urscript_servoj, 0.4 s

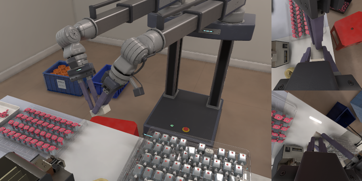R joints 7 199 199 30 -80 144, 897 -159 885, 23 46 -86, -49 82 31, 11. L joints -14 208 223 25 -74 -86, 901 -137 882, 18 -46 -87, -97 6 -23, 35. Torso joints 600. Camera 1411 232 1359, -76 -35 -55, -41 91 -1
servoj([0.1243, 0.199, 0.199, 0.5192, -1.4015, 2.5088]) # right
rq_move(218) # right
servoj([-0.2380, 0.208, 0.223, 0.4396, -1.2845, -1.5094]) # left
rq_move(144) # left
set_torso([0.600])

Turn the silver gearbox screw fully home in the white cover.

servoj([0.1231, 0.199, 0.199, 0.5161, -1.4042, 1.5775]) # right
rq_move(255) # left
